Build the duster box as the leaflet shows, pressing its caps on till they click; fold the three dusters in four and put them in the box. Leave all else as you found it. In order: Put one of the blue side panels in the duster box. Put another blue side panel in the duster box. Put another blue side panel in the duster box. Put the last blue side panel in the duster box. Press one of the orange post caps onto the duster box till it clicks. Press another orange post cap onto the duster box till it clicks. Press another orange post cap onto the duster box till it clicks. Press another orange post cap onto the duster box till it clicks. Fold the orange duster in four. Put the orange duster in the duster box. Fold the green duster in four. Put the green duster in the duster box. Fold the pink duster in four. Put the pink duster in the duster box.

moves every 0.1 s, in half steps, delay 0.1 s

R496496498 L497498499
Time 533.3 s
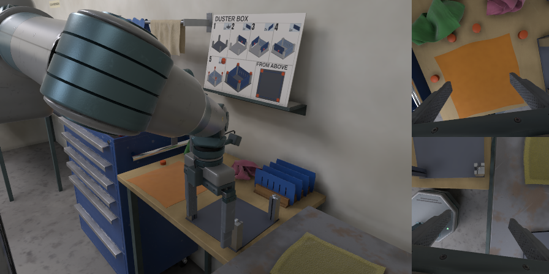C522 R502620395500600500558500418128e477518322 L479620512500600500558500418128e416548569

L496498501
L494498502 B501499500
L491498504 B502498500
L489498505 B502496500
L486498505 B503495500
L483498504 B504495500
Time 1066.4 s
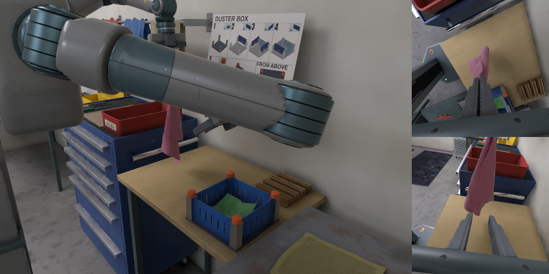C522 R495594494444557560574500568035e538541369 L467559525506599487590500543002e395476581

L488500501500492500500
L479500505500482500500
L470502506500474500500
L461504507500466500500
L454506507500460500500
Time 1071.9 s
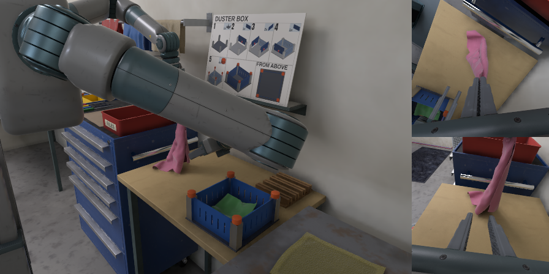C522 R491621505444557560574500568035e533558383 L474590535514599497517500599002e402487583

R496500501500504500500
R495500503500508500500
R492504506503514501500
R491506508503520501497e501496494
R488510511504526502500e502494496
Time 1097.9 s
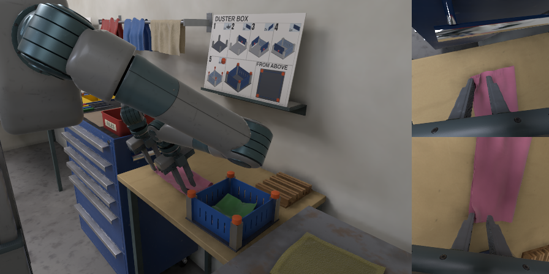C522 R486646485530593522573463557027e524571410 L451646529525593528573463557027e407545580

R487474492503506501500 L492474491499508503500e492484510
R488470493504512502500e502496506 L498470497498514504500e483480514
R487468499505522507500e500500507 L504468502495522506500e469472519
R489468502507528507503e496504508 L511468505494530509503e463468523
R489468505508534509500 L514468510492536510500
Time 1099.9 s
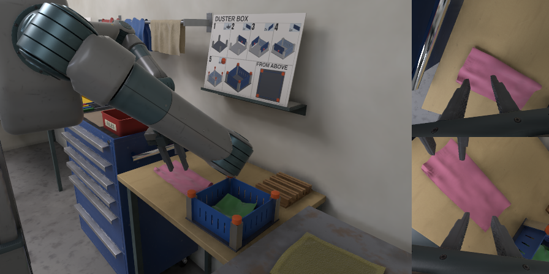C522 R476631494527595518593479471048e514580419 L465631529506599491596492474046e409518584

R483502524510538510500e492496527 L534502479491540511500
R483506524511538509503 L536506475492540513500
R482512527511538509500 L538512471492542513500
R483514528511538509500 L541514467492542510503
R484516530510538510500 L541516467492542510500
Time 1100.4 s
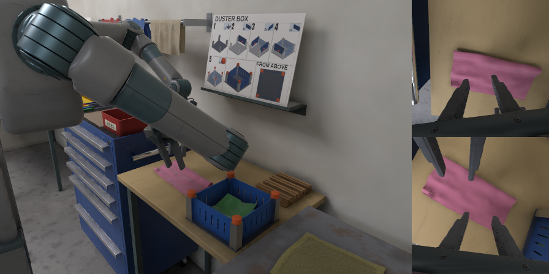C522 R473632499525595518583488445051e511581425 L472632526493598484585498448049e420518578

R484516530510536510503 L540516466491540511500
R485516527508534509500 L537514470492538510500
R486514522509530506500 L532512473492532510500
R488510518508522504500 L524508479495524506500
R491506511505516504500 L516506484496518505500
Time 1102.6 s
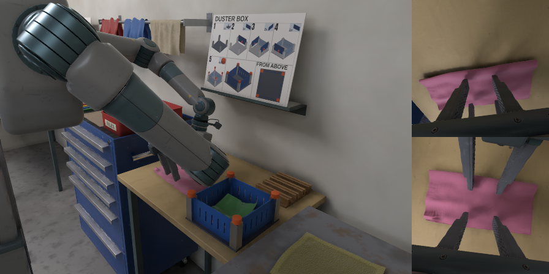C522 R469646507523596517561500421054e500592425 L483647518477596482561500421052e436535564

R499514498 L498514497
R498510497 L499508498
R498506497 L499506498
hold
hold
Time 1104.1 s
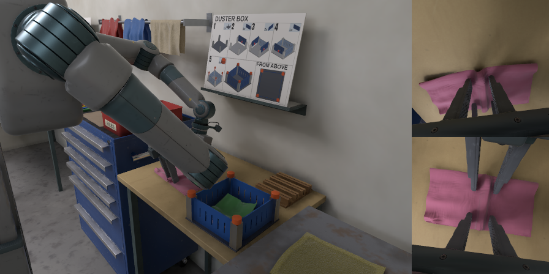C522 R469649507524595518561500421031e499593424 L483649518477596482561500421031e437537563

L497504499500500500503
hold
R498504497500500500493 L497506499500500500490
L497506499500500500490
hold
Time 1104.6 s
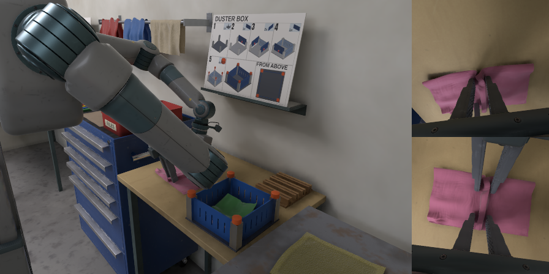C522 R469649507523596518561500421024e499593425 L483649518477596482561500421024e437537563

hold
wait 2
R499504498500500500490 L496504498500500500490
R499504498500500500490 L496504498500500500490
hold
R499504496500500500503 L497506499500500500504
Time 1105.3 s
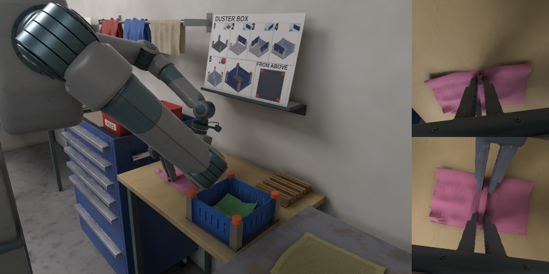C522 R469649507523596518561500421015e499593425 L483649518477596482561500421014e437537563

R499504496500500500497 L497506499500500500497
hold
hold
hold
R499504498498500501494 L499504498500500500494
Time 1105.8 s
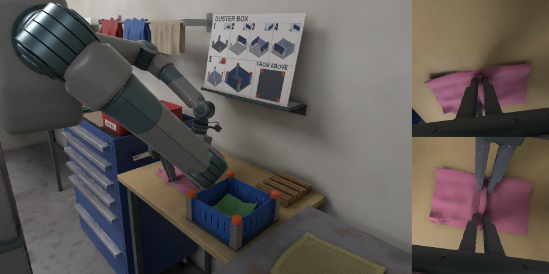C522 R469649507524595518561500421013e499593424 L483649518477596482561500421012e437537563

R499504498498500501494 L499504498500500500494
R499504498498500501495 L497506499
R499504498500500500495
R499504498500500500495
hold
hold
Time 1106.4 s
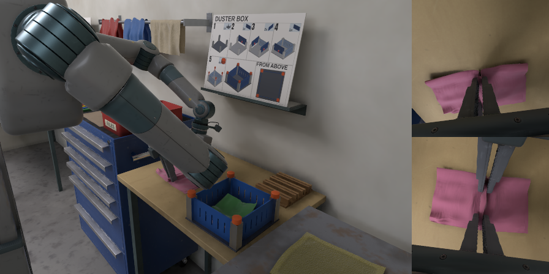C522 R469649507523596518561500421010e499593425 L483649518477596482561500421009e437537563

hold
R498498497 L497500499e505496497
R498494497 L497494499
hold
R499494498500500500510 L499494498502500499506
R499494496500500500504 L499494496
R501496494500500500507 L501496494500500500506
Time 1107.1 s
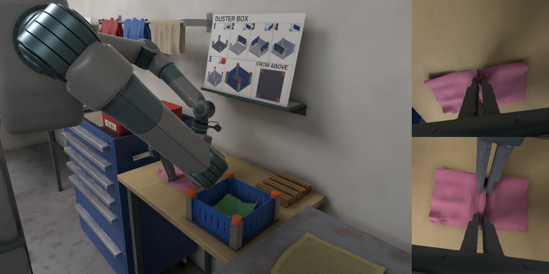C522 R469649507523596518561500421013e499593425 L483649518477596482561500421014e437535563

R503498493 L502498492
R504498492 L503498491
hold
hold
hold
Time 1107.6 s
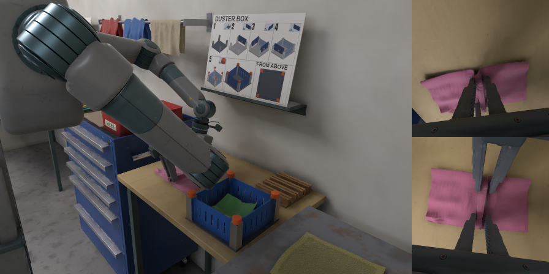C522 R470648506523596518561500421020e500593424 L484648517477596482561500421020e438535563

R499500498 L499500498
R499504498 L499504498
R499506498 L499506498
R499508498 L499508498
R499506498
L497506499
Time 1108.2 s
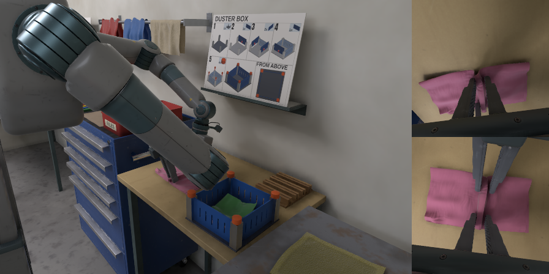C522 R470649506523596518561500421020e500593423 L484649517477596482561500421020e438536563

R499504498500500500490 L497506499500500500490
R498504501500500500490 L497506502500500500490
R497504502500500500494 L495504503500500500494
R495504503500498500494 L495504506500500500494
R495504503500498500495 L495506506
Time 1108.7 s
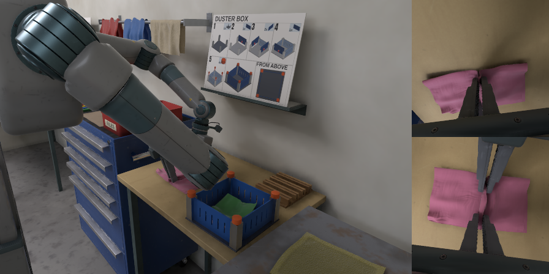C522 R470649506523596518561500420010e499593424 L484649517477596482561499421007e438536563

R495504503500500500495
R495504503500500500495
R496504501 L495506503
hold
hold
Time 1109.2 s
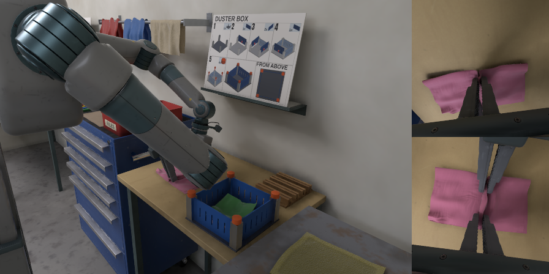C522 R469649507524595518561500421010e499593424 L483649517477596481561499421007e437536563

R497500499 L495500503
R497496499500500500510 L495498503503500501507
R497494499500500500504 L497494502
R497492499 L497492499
R499490498 L499490498
R499488498 L498488497
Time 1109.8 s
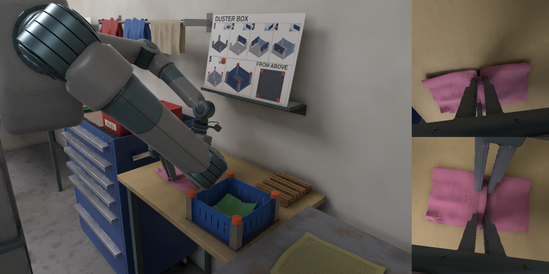C522 R469649507524596518561500421014e499593425 L483649518477596482561500421014e437536563

R499486498e508490504 L498486497
R499488498 L499488498
R499490498 L499490498
R497496499500500500512 L499494498500500500512
R495496503 L495496503
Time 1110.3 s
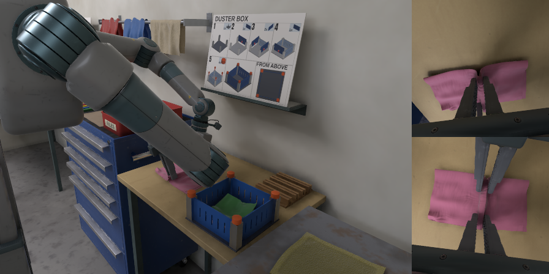C522 R469646507524596518561500421014e500592425 L483647518477596482561500421014e437534564

R492498506 L493498507
R492498506 L493498507
hold
hold
R499500498 L499500498
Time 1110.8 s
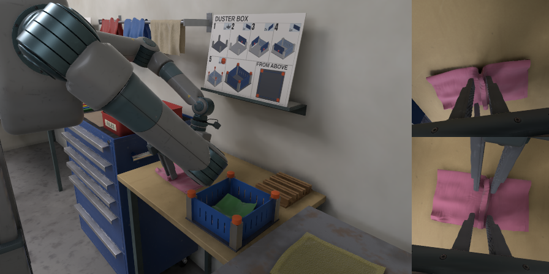C522 R468646508524596518561500421026e499592427 L482646519477596482561500421026e436534565

R501506497 L499506498
R499514498 L498514497
R499518498 L498518497
R499518498 L499518498
L499512498
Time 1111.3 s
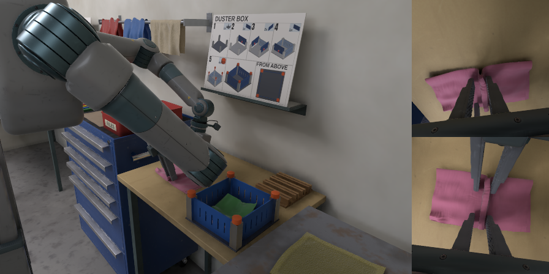C522 R468648508524596518561500421026e499593426 L482648519477596482561500421026e436535564

hold
hold
R502504496498500501493 L501504497500500500493
R503504493498500501490 L501504494500500500490
R504504492500500500490 L503504493500500500490
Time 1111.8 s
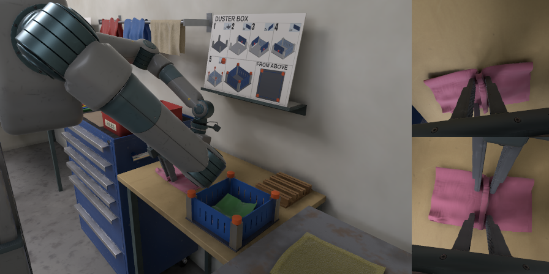C522 R468649508524595518561500421019e498593426 L482649519477596482561500421020e436536564

R504504492500500500492 L503504493500500500492
R504504492500500500495 L503504493500500500494
R503504493 L503506493500502500495
hold
hold
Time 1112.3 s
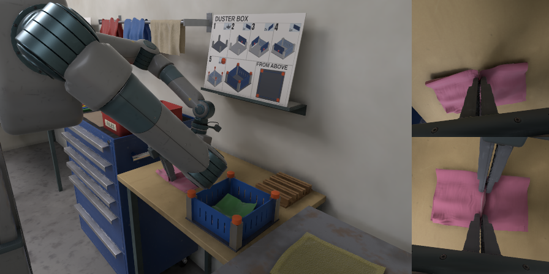C522 R469649508523596518561500421004e499593425 L483649518477596482561500421004e437536563

hold
R501504494500500500490 L499506496499500498490
hold
hold
L499506496500500500500
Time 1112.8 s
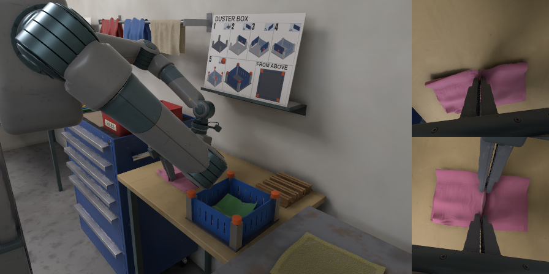C522 R469649507523595518561500421003e499593424 L483649518477596482561500421004e437536563

hold
hold
hold
R499502496 L499502498
R499498496 L499498498
R499490496 L499490498
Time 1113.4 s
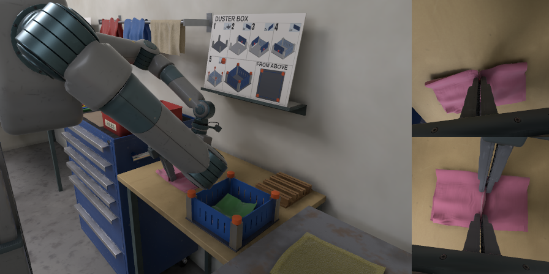C522 R469649507523595518561500421003e499593424 L483649518477596482561500421004e437536563

R501482497 L499482498
R501472497 L499472498
R498466497 L498464497
R498462497e511484512 L498462497
R497460499 L499460498
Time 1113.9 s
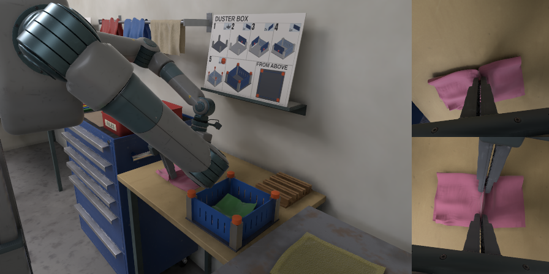C522 R469645507523596518561500421003e500592425 L483646518477596482561500421004e436534564

R499458498 L499456498
R499454498 L499454498
R499450498 L499450498e497468507
R499448498e521466524 L499448498e499464506
R499446498e532452529 L499446498
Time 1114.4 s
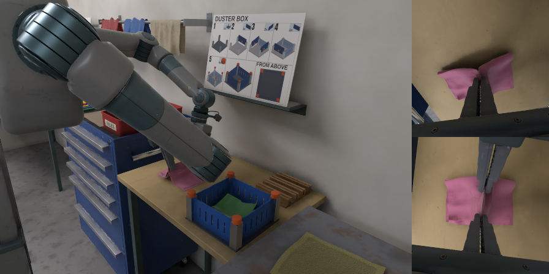C522 R469637507523596518561500421003e502589428 L483637518477596482561500421004e435528566

R499446498e541442532 L499446498
R499444496498498501500e542434529 L501444497500498500500
R503444493498496501500e544430526 L501444494500496500500
R507442488498492501500e548424518 L502442492500492500500
R510442483500490500500e554418512 L505440489500490500500
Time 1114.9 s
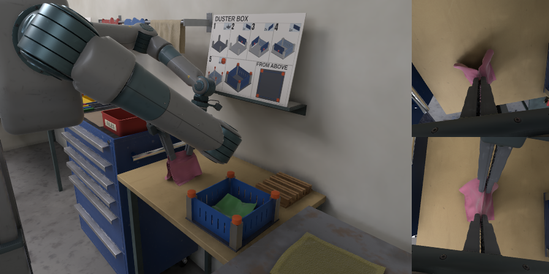C522 R469625507523596518562500421003e509577434 L483626518477596482562500421004e434520568

R514438478500486500500e559412501 L507438485500486500500
R516438474500482500500e560408495 L510438483500482500500
R518442473498482501500e556408490 L510442483500482500500
R515450475498484501500e544428487 L510450483500484500500
R512462482498488501500e531450486 L508460487500488500500
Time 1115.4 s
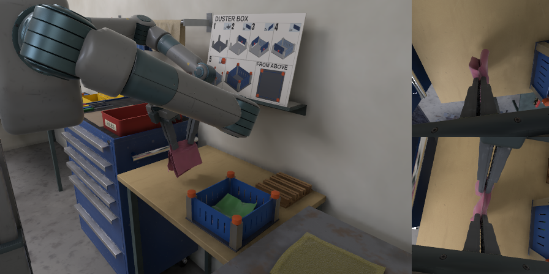C522 R472613503522595521569500428003e521560434 L485613515479596480569500428004e433512569

R508474487498490501500e518474488 L505472489500490500500
R504484492
hold
hold
hold
